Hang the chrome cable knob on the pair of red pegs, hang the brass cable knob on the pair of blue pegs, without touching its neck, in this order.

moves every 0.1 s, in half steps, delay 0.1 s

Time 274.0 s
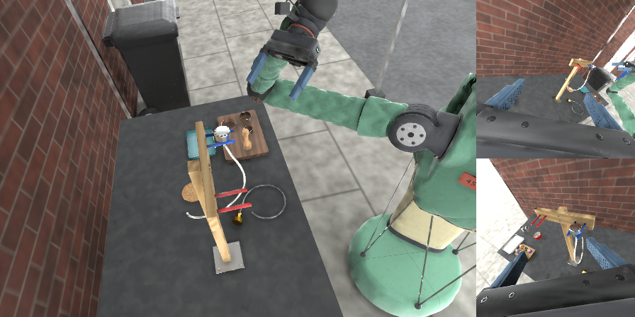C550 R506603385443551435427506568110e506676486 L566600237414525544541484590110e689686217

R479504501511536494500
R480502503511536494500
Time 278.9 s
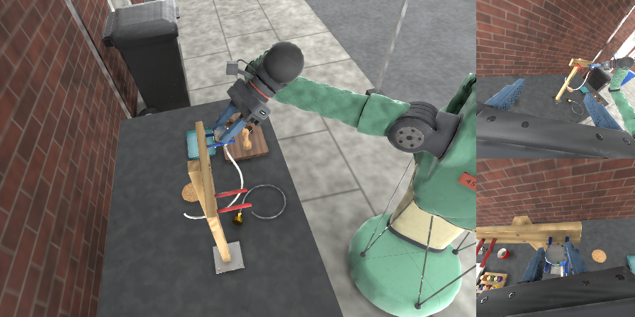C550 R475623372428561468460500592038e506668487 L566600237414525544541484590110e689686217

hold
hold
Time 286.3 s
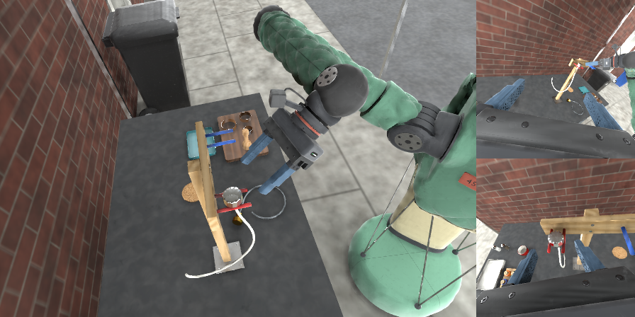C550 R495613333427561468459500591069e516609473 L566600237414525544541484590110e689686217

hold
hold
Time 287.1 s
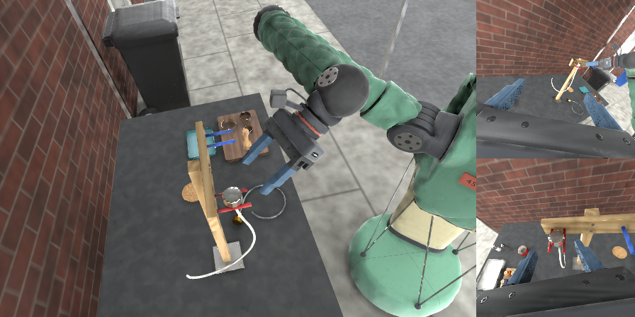C550 R495613333428561468459500591069e516608472 L566600237414525544541484590110e689686217

hold
R508516506500498497500
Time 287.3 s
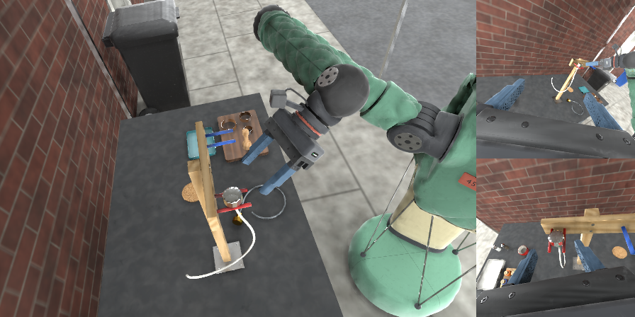C550 R495613333428561468459500591069e516608473 L566600237414525544541484590110e689686217

R517538511500494494500
R524566519501490490500e473560513
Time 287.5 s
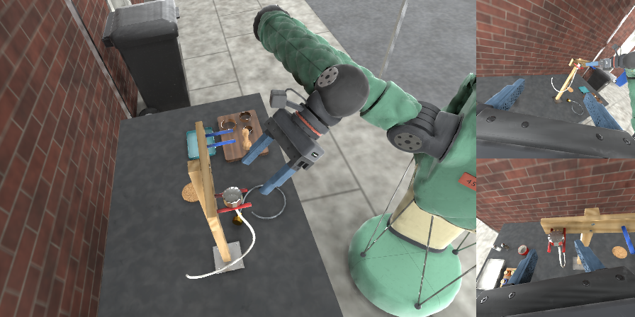C550 R496615333428562468459500591069e516609473 L566600237414525544541484590110e689686217

R530586524501488487500
R532602527500488486500
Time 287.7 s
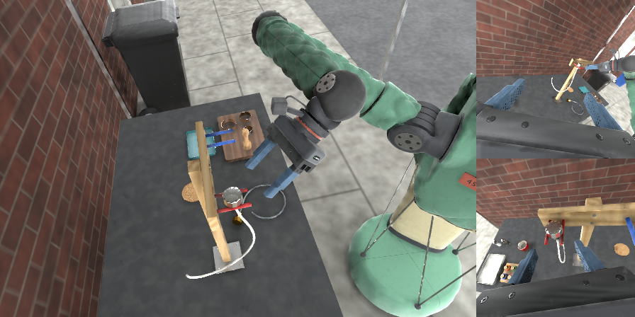C550 R498621335431564465456501590069e514615475 L566600237414525544541484590110e689686217

R537606529500486486500
R537606529502486484500
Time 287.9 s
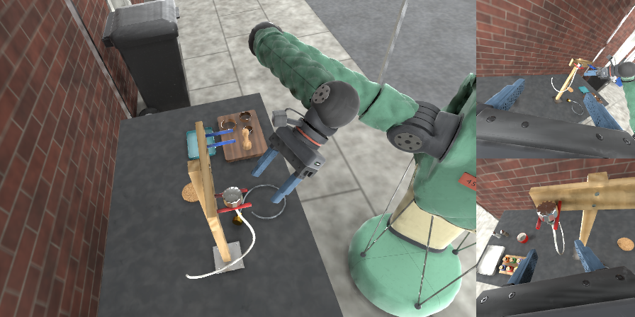C550 R501632338436567462452503588069e511626479 L565600237414525544541484590110e689686217

R535608530503484483500
R528610531503484483500
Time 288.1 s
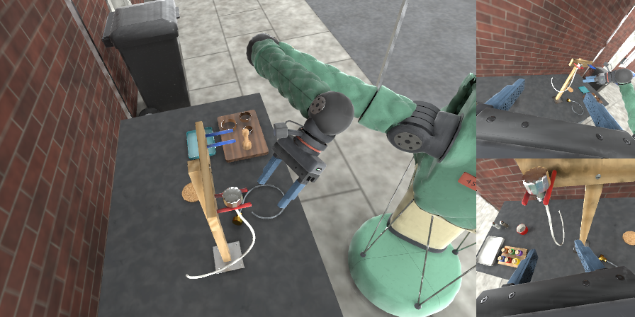C550 R504644341442571459448506585069e508637482 L565600237414525544541484590110e689686217

R521610533500484483500
R513608535500486483500
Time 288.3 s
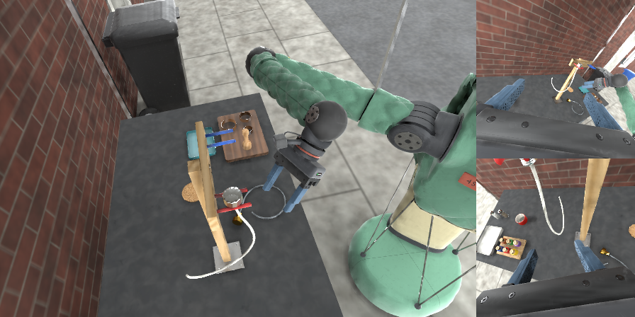C550 R507655344449574457443508582069e506652484 L566600237414525544541484590110e689686217

R503606537503486483500e507678513
R493598538513482490500e518638513
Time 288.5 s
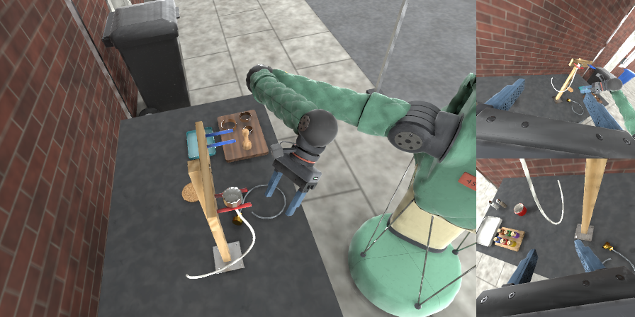C550 R508667348456577454439512579069e506672486 L566600237414525544541484590110e689686217

R487592538524478496500e520600509
R481588541531476500500e520578509
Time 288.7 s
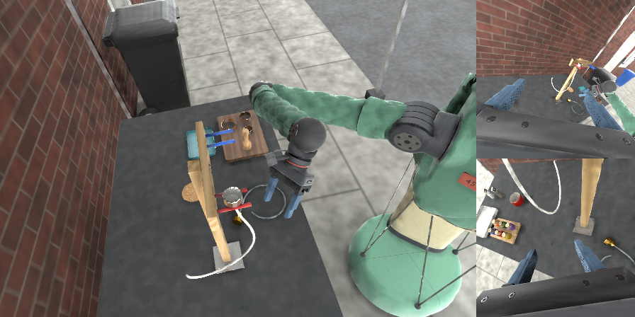C550 R507678351462580454435513575069e508689487 L565600237414525544541484590110e689686217

R471586542533474502500e523564514 L506498500
R463586545531474503500e527550519
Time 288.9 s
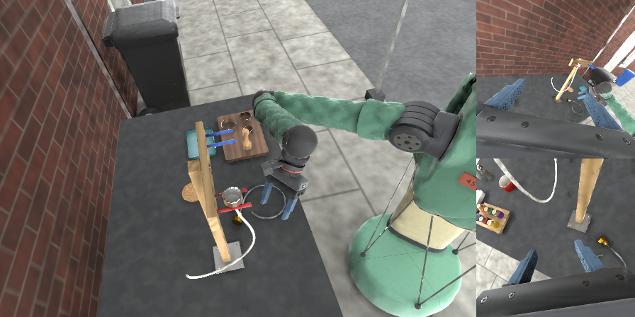C550 R505688356466585460429505570069e510699488 L566600237414525544541484590110e689686217

R456582546531476503500
R452582548533476502500
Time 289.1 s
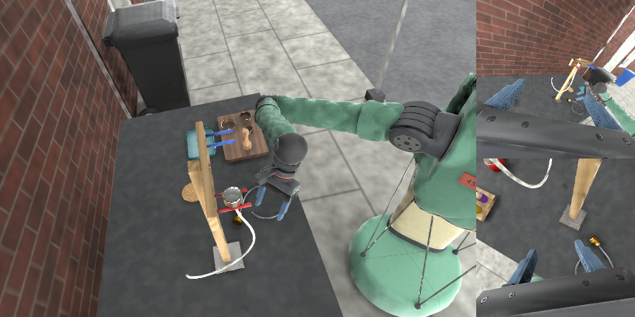C550 R501697360469589466422497563069e513706490 L566600237414525544541484590110e689686217

R447580546533476502500
R443582548531476503500
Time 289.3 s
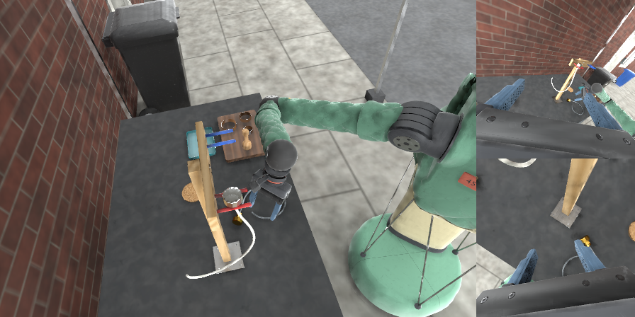C550 R496706365471592474417490555069e516710492 L566600237414525544541484590110e689686217

R443580548531476503500
R447574546531476503500
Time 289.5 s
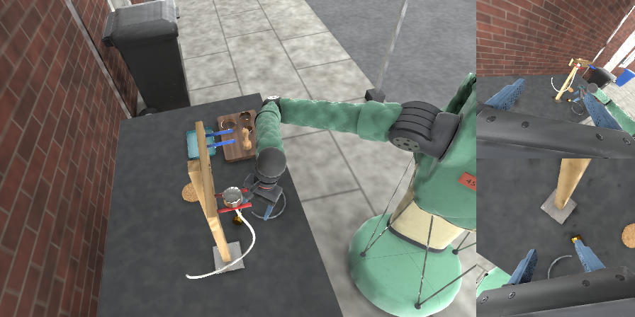C550 R489715370473595482412483545069e519713495 L566600237414525544541484590110e689686217

R450566541528478503500
R463548531520484503500
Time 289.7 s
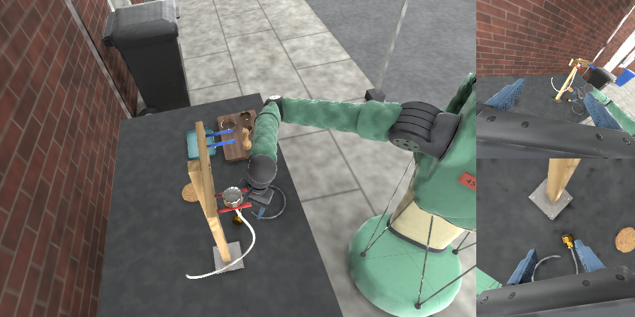C550 R484724375474596491409478535069e521714497 L566600237414525544541484590110e689686217

R477530520513490501500
R491514511507494501500
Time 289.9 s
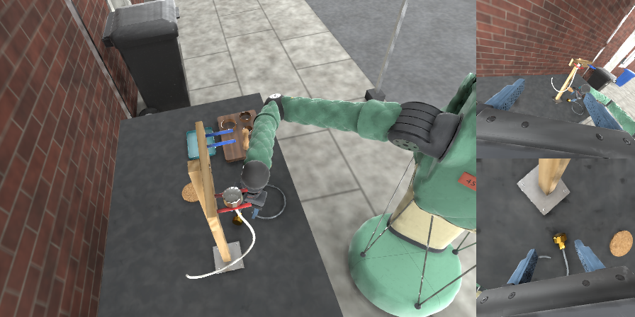C550 R479730378474596497407475527069e522713498 L566600237414525544541484590110e689686217

hold
hold
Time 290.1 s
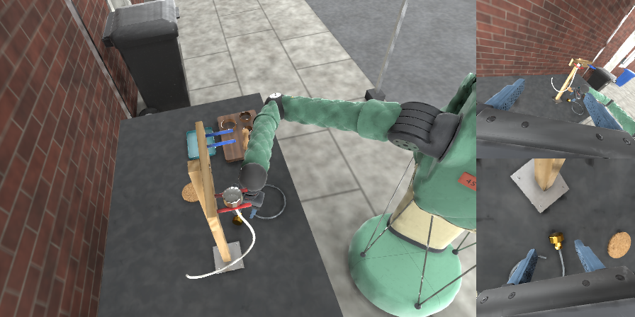C550 R478732380473596499406474524069e522713498 L566600237414525544541484590110e689686217

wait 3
R500496500
hold
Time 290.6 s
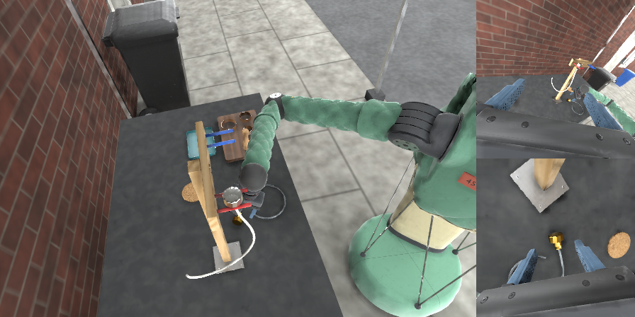C550 R478732380473596499406474524069e522713498 L566600237414525544541484590110e689686217

R500496500
hold
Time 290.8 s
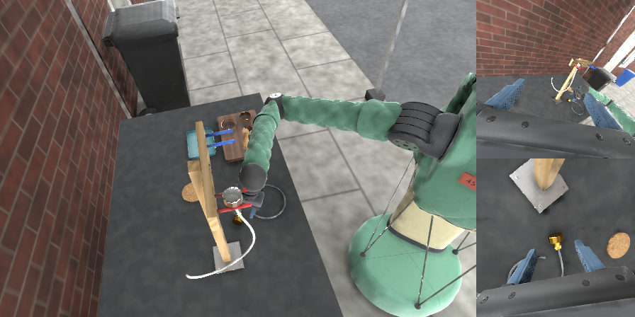C550 R477732380473596499406474524069e522713498 L566600237414525544541484590110e689686217

hold
hold
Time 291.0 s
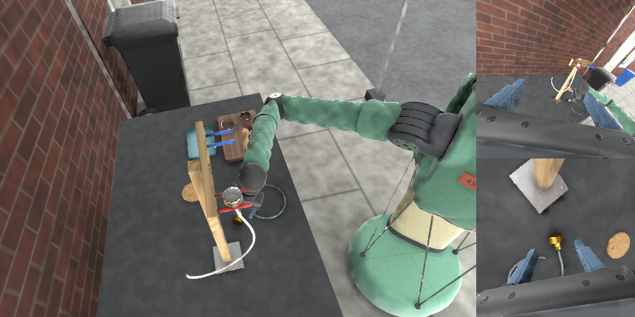C550 R477732380473596499406474524069e522712498 L566600237414525544541484590110e689686217

R500512500500500500494
R496532501500500500484
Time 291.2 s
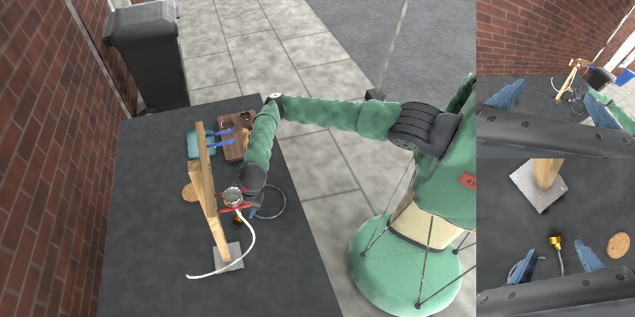C550 R477732380473596499406474524069e522712498 L566600237414525544541484590110e689686217

R490552501500498500500e501496504
R487564501500498500489
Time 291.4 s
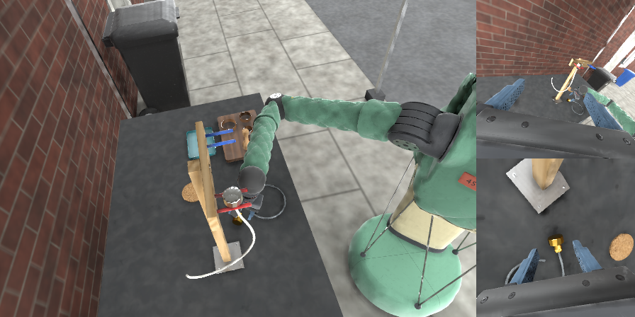C550 R476737380473596499406474524054e522713499 L566600237414525544541484590110e689686217

R487560501
R489548500
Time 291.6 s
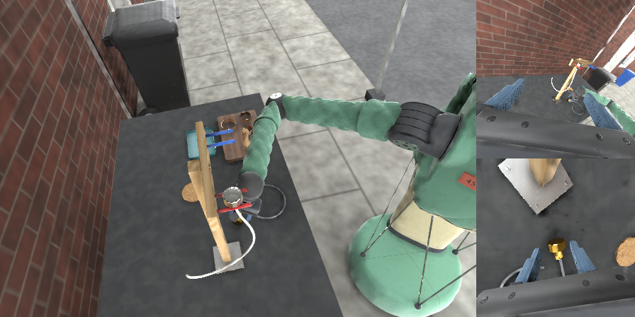C550 R474745380474596499406474523052e523714500 L566600237414525544541484590110e689686217

R492538500
R494526500
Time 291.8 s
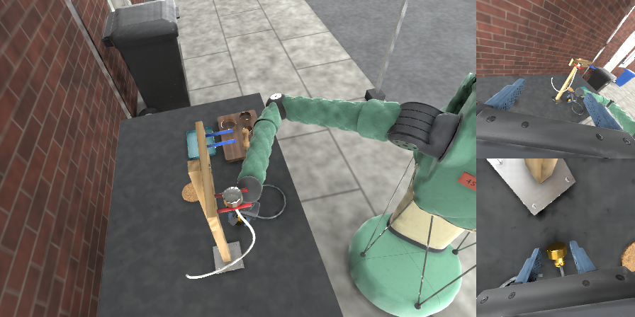C550 R473750379474596499406474523052e524714500 L566600237414525544541484590110e689686217

R499514501
hold
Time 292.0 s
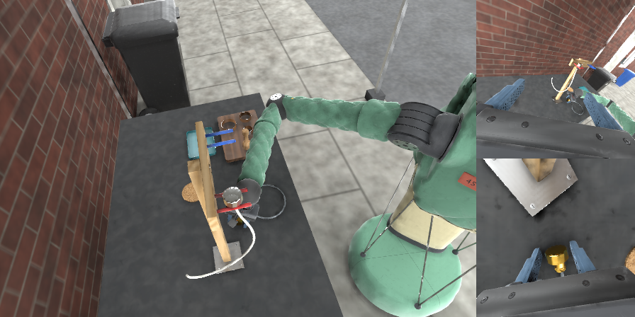C550 R472753379474596499406474523052e524715500 L566600237414525544541484590110e689686217

hold
hold
R501496501499500501460
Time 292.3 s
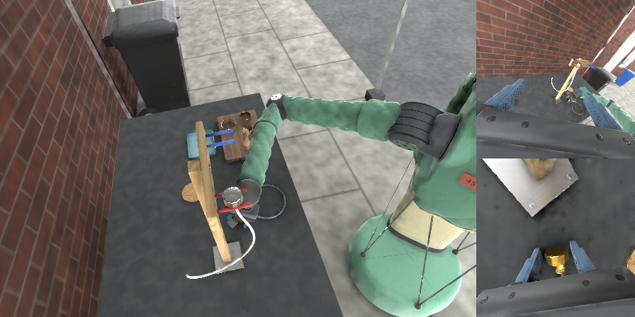C550 R472753380473596499406474523052e524715500 L566600237414525544541484590110e689686217

R501496501499500501460
R503496500500500500460
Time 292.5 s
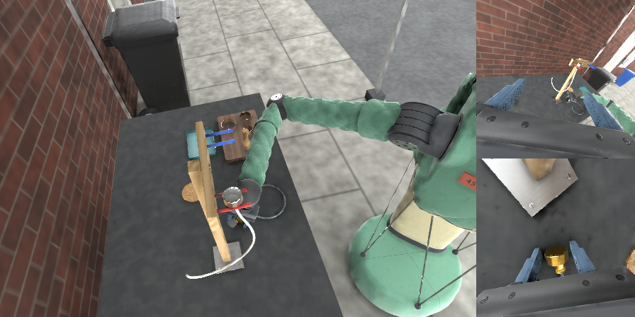C550 R472753380473596499406474523052e524715500 L566600237414525544541484590110e689686217

R503494500500500500460
R503496500500500500490
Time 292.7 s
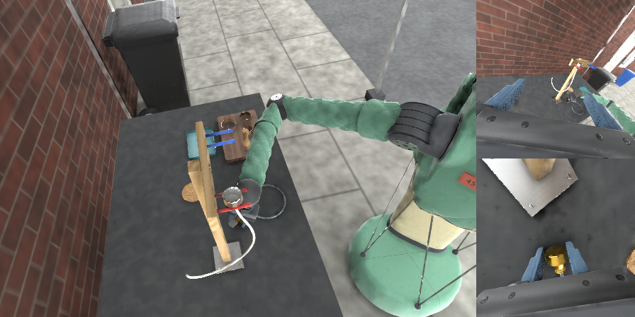C550 R472753379473596499406474523038e524715500 L566600237414525544541484590110e689686217

R504496501500500500490
R501496501500500500490
R501496501
